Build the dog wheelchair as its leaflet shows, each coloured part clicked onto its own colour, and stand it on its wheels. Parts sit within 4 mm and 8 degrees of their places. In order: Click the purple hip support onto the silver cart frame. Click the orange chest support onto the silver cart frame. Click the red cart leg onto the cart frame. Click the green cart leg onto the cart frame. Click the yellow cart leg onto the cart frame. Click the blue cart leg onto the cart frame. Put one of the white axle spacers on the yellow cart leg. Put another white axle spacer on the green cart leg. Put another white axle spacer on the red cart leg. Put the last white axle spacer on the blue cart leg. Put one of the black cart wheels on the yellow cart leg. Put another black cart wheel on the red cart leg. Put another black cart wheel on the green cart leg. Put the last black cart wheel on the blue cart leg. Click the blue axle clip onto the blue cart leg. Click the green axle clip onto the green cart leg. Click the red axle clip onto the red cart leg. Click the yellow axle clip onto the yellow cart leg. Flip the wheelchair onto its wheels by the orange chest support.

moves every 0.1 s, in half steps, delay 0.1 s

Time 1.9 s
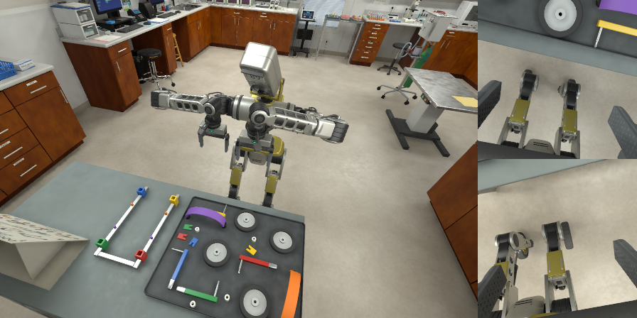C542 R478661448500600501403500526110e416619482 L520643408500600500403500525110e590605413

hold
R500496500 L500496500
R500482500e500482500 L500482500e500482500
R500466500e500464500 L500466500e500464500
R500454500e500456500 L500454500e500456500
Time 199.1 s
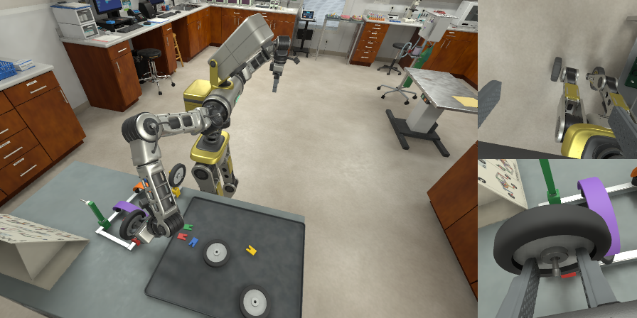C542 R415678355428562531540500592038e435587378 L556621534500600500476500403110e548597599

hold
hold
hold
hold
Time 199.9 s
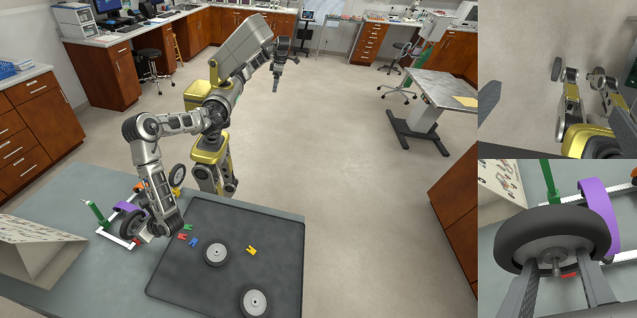C542 R415678355428562531540500592038e435587378 L556621534500600500476500403110e548597599

hold
hold
hold
hold
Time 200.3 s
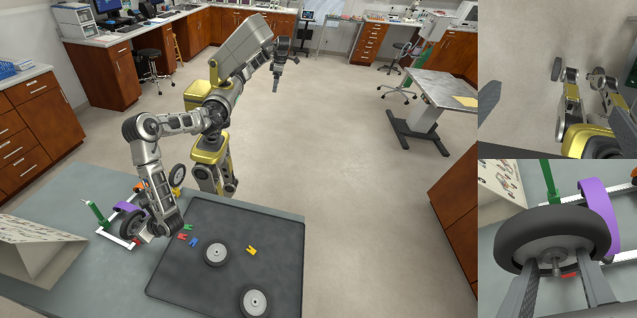C542 R415678355428562531540500592038e435587378 L556621534500600500476500403110e548597599

hold
hold
hold
hold
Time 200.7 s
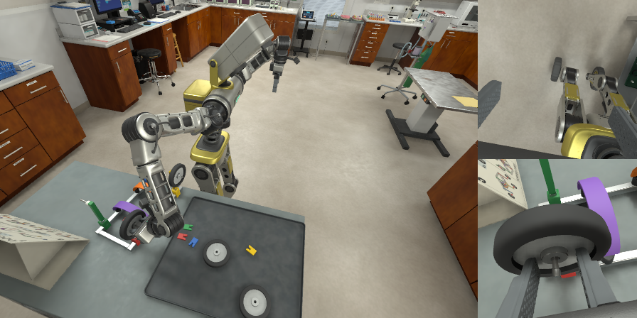C542 R415678355428562531540500592038e435587378 L556621534500600500476500403110e548597599

hold
hold
hold
hold
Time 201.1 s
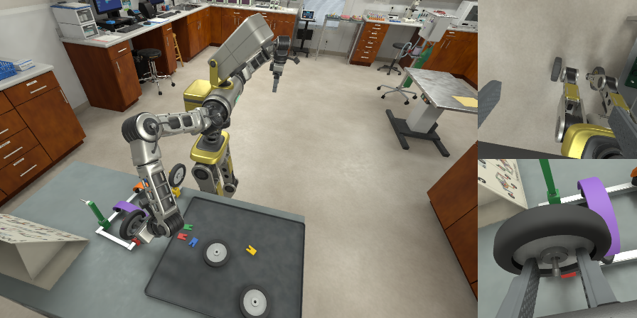C542 R415678355428562531540500592038e435587378 L556621534500600500476500403110e548597599

hold
hold
hold
hold
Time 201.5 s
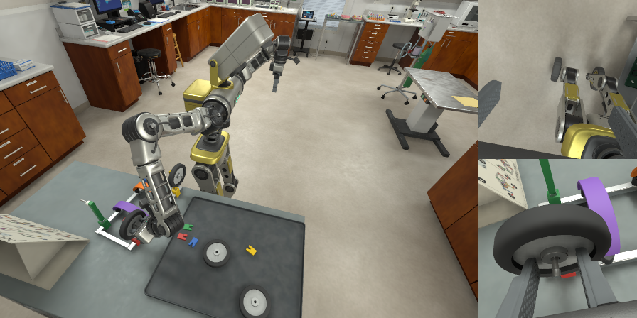C542 R415678355428562531540500592038e435587378 L556621534500600500476500403110e548597599

hold
hold
hold
hold
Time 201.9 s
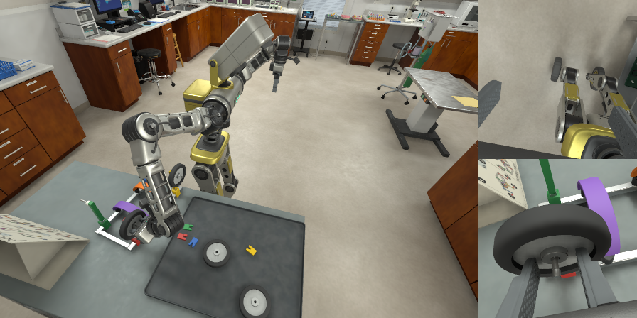C542 R415678355428562531540500592038e435587378 L556621534500600500476500403110e548597599

hold
hold
hold
hold
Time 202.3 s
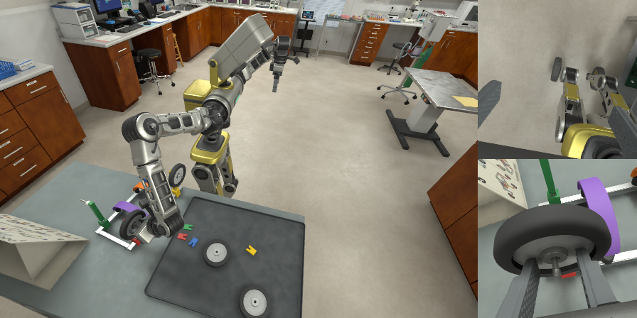C542 R415678355428562531540500592038e435587378 L556621534500600500476500403110e548597599

hold
hold
hold
hold
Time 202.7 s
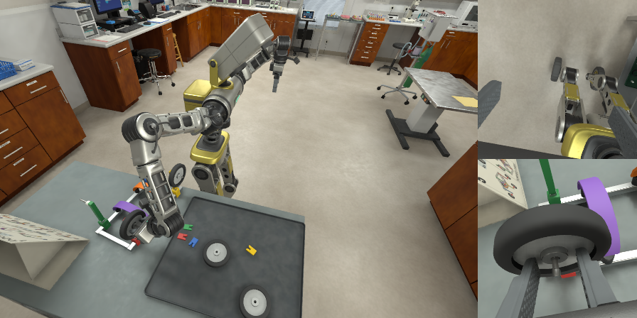C542 R415678355428562531540500592038e435587378 L556621534500600500476500403110e548597599

hold
hold
hold
hold
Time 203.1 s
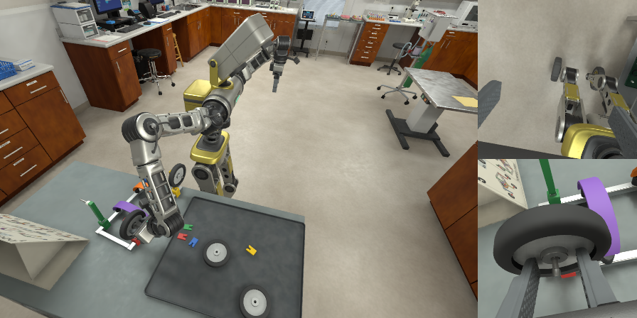C542 R415678355428562531540500592038e435587378 L556621534500600500476500403110e548597599

hold
hold
hold
hold
